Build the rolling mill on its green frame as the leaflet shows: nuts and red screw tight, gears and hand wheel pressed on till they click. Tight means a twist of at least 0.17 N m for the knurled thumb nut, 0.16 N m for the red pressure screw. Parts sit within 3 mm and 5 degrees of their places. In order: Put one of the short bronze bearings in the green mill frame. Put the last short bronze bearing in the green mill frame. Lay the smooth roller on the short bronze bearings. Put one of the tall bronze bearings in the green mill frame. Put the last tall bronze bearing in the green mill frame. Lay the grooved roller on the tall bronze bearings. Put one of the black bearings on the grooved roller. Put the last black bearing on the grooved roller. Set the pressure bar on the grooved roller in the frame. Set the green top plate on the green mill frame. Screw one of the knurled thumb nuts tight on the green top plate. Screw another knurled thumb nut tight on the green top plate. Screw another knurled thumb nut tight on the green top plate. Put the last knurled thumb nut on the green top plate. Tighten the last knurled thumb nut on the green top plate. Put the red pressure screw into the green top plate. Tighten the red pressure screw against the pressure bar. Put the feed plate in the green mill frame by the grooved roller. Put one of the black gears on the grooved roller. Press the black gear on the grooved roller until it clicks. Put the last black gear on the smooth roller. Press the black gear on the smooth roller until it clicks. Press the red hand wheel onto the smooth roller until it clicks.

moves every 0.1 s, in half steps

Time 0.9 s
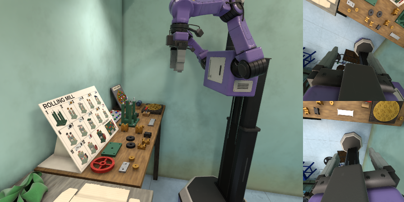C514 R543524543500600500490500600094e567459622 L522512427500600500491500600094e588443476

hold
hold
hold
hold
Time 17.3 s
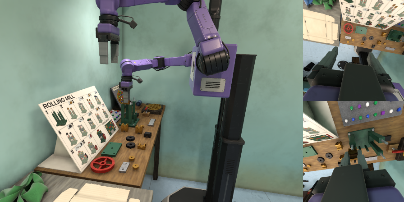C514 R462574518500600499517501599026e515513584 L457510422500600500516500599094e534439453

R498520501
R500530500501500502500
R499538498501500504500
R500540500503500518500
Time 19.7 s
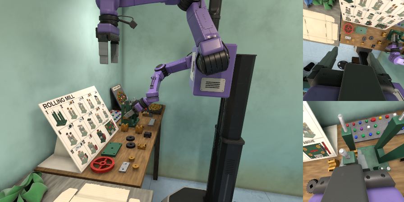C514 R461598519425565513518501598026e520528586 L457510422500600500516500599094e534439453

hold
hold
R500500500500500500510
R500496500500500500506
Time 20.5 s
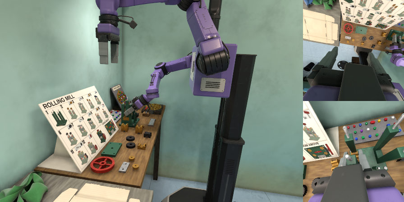C514 R461591519427567512517501598032e519525587 L457510422500600500516500599094e534439453

R501422502492500447500e499450524
R502422499489500429500e496450517
R502416499486498422500e492450507
R504410499484498422500
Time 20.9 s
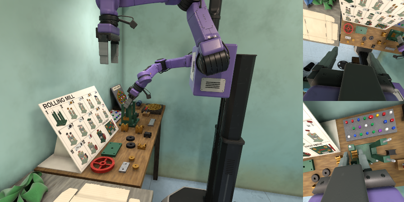C514 R461579519454589509518500598032e519518590 L457510422500600500516500599094e534440453

R509408507486498432500
R518414523489498444503
R534438559491498461500
R549464597493500473500
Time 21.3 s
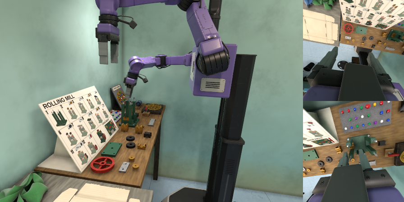C514 R464567524481598503517500599035e519510592 L457510422500600500516500599094e534440453

R563486626496500480500e575492595
R568496639499500486503
R570502642499500487500
R570506642499500487500
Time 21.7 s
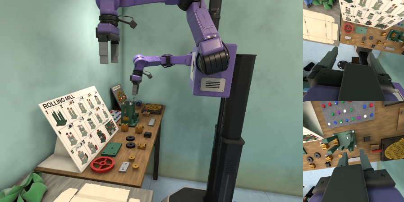C514 R474566545488599501517501599038e531508607 L457510422500600500516500599094e534439453

R569516640499500487500
R570528638499502486500
R567544635499502487500e614508558
R564556627499500487503
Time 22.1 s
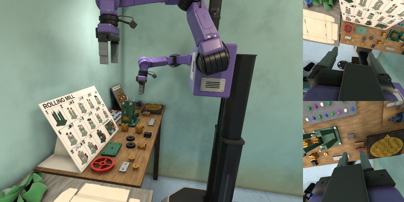C514 R484571566495600500517501598038e549507619 L457510422500600500516500599094e534439453

R553558606500500489500
R540550579499500492500
R526534548
hold
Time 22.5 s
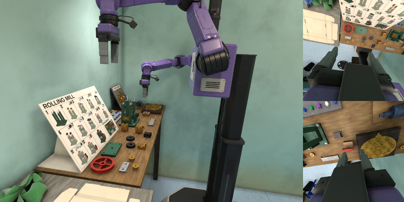C514 R490578579499600499517501598041e560509623 L457510422500600500516500599094e534440453

hold
hold
hold
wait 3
L502504499
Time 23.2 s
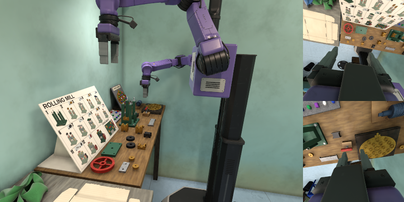C514 R491579579499600500517500598041e561509623 L457510422500600500516500599094e534440453

L507518501500506494500
L519546503500514483500e481504486
L535584506500528468500e464508474
L555620508503542454500e447514459
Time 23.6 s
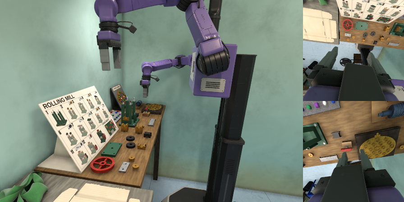C514 R491579579499600500517501598041e561509623 L460517423510600499525498597094e532440452

L580650511506560439500e432522448
L605670516512576428500e418532436
L630678524522592420500e407546423
L649674529533606416500e400560411
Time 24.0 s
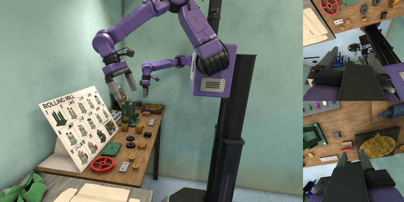C514 R491578579499600500517501598041e561509623 L474540425541591495552481583094e520444442

L660662533547618417500e400578400
L663646536561628420500e403594392
L654630542577632428500e413610384
L638614548591634438500e427622376
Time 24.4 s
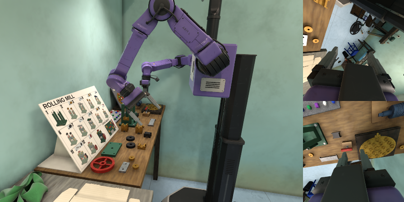C514 R491579579499600500517501598041e561509623 L502567431571566477570430515094e504458426

L615600555602632453500e444632371
L585588563610626469500e466638367
L554576571613616485500e488638367
L521562574611604503500e512634368
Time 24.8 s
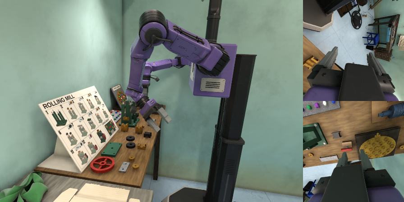C514 R491579579499600500517501598041e561509623 L515582441565569469537435433094e497479407

L490548571604592519500e532624375
L460534561592578532500e550608381
L437520547578566544500e564598391
L419508528564556552500e572578400
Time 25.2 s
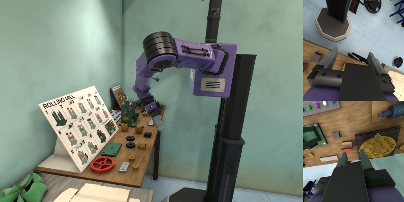C514 R491579579499600500517501598041e561509623 L510587451541590485506481402094e502497388

Re500500500 L409496510550546555500e575564414
Re500498500 L410488495535536555500e574546427
L416482484524528549500e567532441
L428482477513520542500e557522454
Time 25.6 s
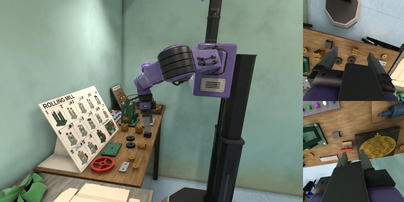C514 R491578579499600500517501598041e561509623 L496585450513599498488500401094e514506376

L444484477507514534500e545518467
L463488482503510523500
L478492489
hold
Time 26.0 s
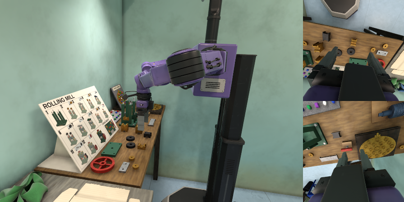C514 R491579579499600500517500598041e561509623 L490583448501600500482500402094e519508372

hold
hold
hold
L500520500500500500482
L500542500500500500460
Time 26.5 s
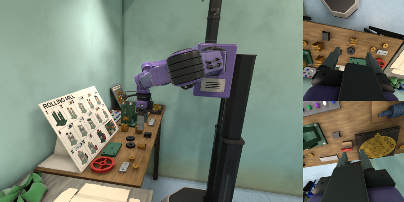C514 R491579579499600500517500598041e561509623 L490585447500600500482500402067e520508372

L500576500500500500460
L500596500500500500486
L502598499
L502582499
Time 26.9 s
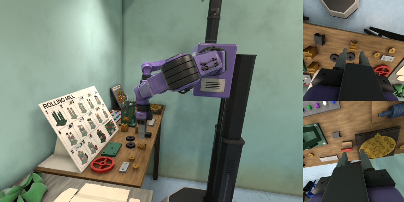C514 R491579579499600500517500598041e561509623 L490598447501600500482500402039e517512374

L502554499501500502500
hold
hold
hold
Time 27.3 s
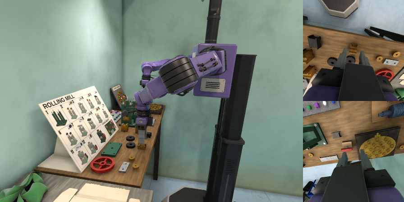C514 R491579579499600500517500598041e561509623 L490603447500600500482500402039e515514375

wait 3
L498508501
L496518500e501514502
L496528500e496514506
L496534500e496516506
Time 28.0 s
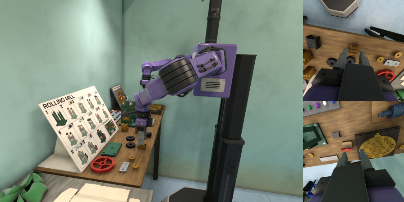C514 R491578579499600500517500598041e561509623 L490606447500600500482500402039e515515376

L497534499
L500532500
hold
L500512500
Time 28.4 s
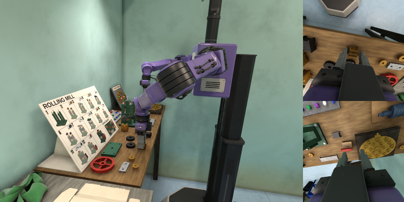C514 R491579579499600500517500598041e561509623 L489610447500600500482500402039e514517377

hold
hold
L500500500
L500500500500500500472
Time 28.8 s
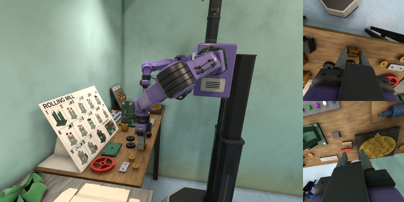C514 R491579579499600500517500598041e561509623 L489611447500600500482500402039e514517377

hold
hold
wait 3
L498478501
L495456504
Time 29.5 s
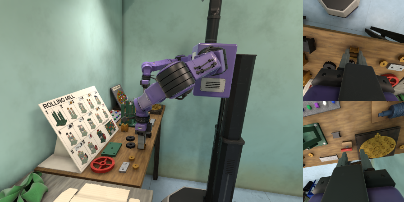C514 R491579579499600500517500598041e561509623 L489611447500600500482500402026e514517377

L478426515
L459404532e484474509
L439392546e467468524
L425386556e454466540
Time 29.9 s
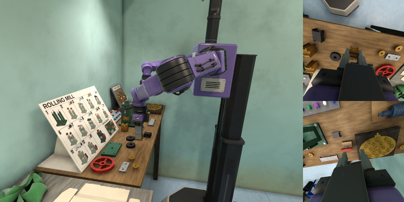C514 R491578579499600500517500598041e561509623 L484598451500600500482500402026e513513378

L417386561e448460547
L416384564e446458554
L417386568500498500500e445456561
L419388573e445456572
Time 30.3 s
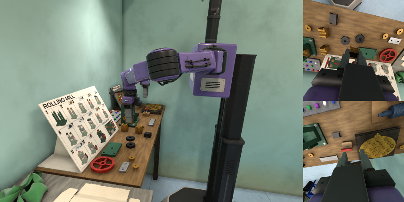C514 R491579579499600500517500598041e561509623 L471580460500600500482500402026e504507385

L427398587
L438410604
L459434624
L478456640e449480620
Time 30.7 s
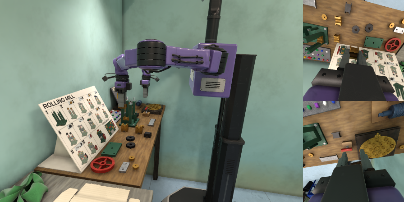C514 R491579579499600500517500598041e561509623 L461566475501600499483500401026e495500400

L495478650e456490627
L508492654e465500633
L515500656e474502640
L517502655e485506640
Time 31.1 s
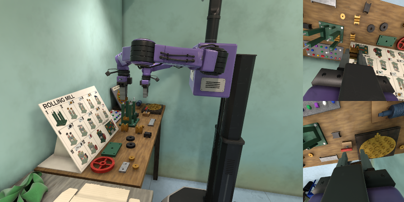C514 R491579579499600500517500598041e561509623 L461563499501600499483499401026e489499421

L517504657e496506646
L517506657e508510645
L517506657e521512651
L519508650e533516648
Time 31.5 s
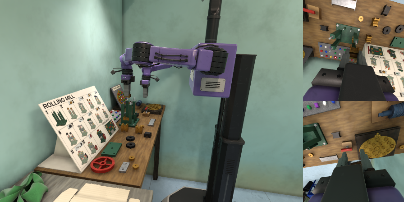C514 R491579579499600500517500598041e561509623 L463564523501600499483499401026e489500444

L517522623e536524623
L511538588e531530593
L505552550e522532556
L500554522e513530527
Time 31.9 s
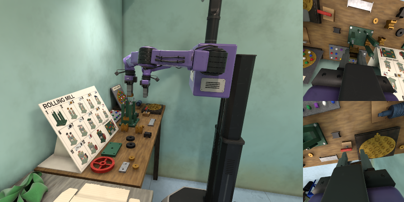C514 R491579579499600500517501598041e561509623 L465568540501600499483499401026e494504462

L499542507e506524510
hold
hold
hold
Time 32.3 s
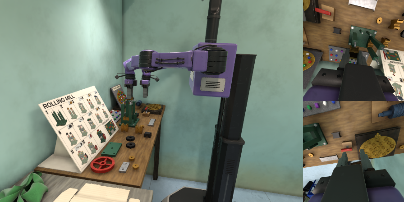C514 R491579579499600500517500598041e561508623 L465573541500600500483500401026e495507463

hold
hold
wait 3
L504504499500500500508
L506508498
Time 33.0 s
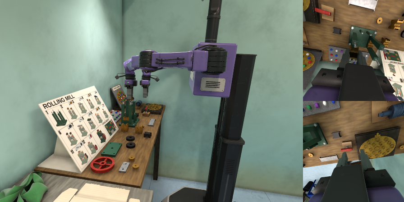C514 R491579579499600500517500598041e561508623 L465573541500600500483500401026e495507463

L506514498
L504518499
L502526499
L501534502501500504500
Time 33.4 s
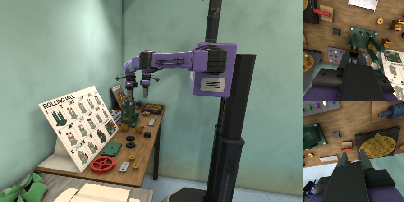C514 R491579579499600500517500598041e561508623 L466576541500600500483500401026e495508463

L500538500501500514500
L500536500505500528500
L499530498507500540500e486494475
L497526499510500546500
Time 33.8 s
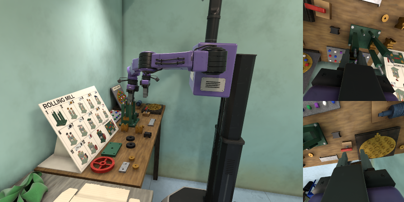C514 R491579579499600500517501598041e561509623 L466582541488599501483499401026e494508461

L500524500508500548500
L500520500508500548500
L502518499508500548500e499484498
L502516499510500548500
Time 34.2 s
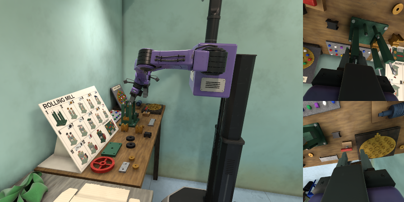C514 R491579579499600500517501598041e561509623 L465585541462592506483499401026e493506459

L502516499510500548500
L502516499508500546500
L502520499508500542500
L504524499505500535500
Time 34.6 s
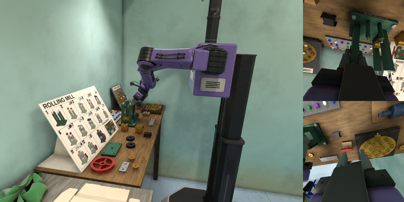C514 R491579579499600500517500598041e561509623 L465588541440579510483500401026e494504461

L502530499e509520516
L504536499e507528512
L504540499
L504540499
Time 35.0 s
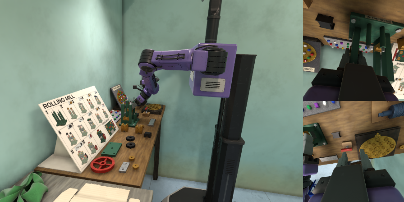C514 R491579579499600500517500598041e561509623 L465593541433573512483500402026e495508464

L504540499
L504536499500500500500
L504526499
hold
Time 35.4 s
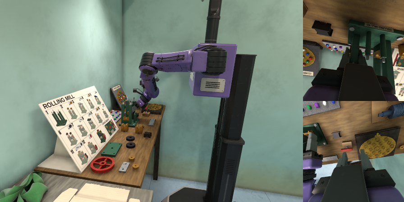C514 R491579579499600500517500598041e561509623 L465599541432573512483500402026e496511465

hold
hold
hold
L502500499500498500510
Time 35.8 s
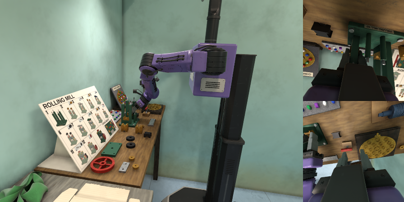C514 R491579579499600500517501598041e561509623 L465600541432573512482500402026e496511465

R501502502500502500500 L502496499500498500506
R493504516500514500500 L501480497
R484508535500530500500 L499458498499500498500e491478488
R469514562500550500500 L499436498499500492500e486460475
